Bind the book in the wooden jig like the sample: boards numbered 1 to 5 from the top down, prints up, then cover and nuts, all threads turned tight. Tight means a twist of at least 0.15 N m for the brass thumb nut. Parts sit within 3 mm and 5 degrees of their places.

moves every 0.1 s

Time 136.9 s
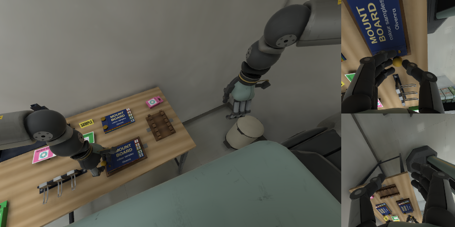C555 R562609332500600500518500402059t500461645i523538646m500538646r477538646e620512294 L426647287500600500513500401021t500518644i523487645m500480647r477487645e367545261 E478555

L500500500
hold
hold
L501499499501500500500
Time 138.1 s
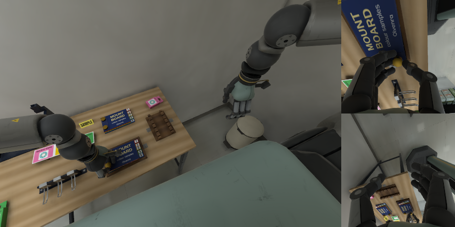C555 R562609332500600500518500402059t500461645i523538646m500538646r477538646e620512294 L429651286500600500513500401021t500518644i523487645m500480646r477487645e368548264 E478555

L500505498
L500505499
L500503499
L500501499
hold
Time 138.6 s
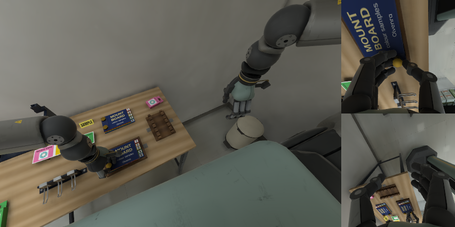C555 R562609332500600500518500402059t500461645i523538646m500538646r477538646e620512294 L429653286500600500513500401020t500518644i523487645m500480646r477487645e368550264 E478555

hold
L499500499500515500500t500493498i500501500m500509498r500501500
L499500499500531500500t500492498e503497503
L499501499500545500500
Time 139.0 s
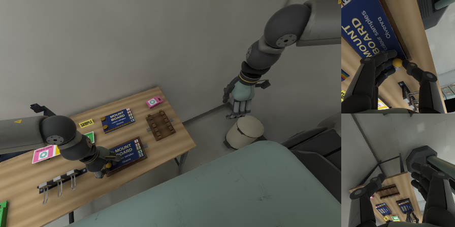C555 R562608332500600500518500402059t500461645i523538646m500538646r477538646e620511294 L429653286500600500482500402020t500518645i523488645m500480646r477488645e368549264 E478555

L499500499500554500500t500492497i500501500r500501500e503496503
L499500499500559500500m500510497
L499501499500560500500i500501500e502493503
L499501499500559500500
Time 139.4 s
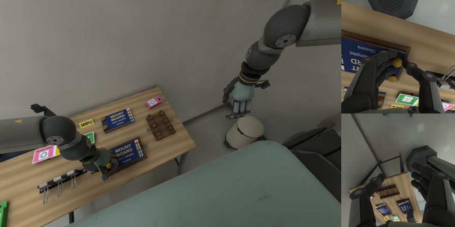C555 R562609332500600500518500402059t500461645i523538646m500538646r477538646e620512294 L429653286501600500413500451020t500518644i523489645m500480646r477489645e369547264 E478555

L499501499500560501500
L499501499500559501500
L499500499500559500500e503493503
L499500500500559500500
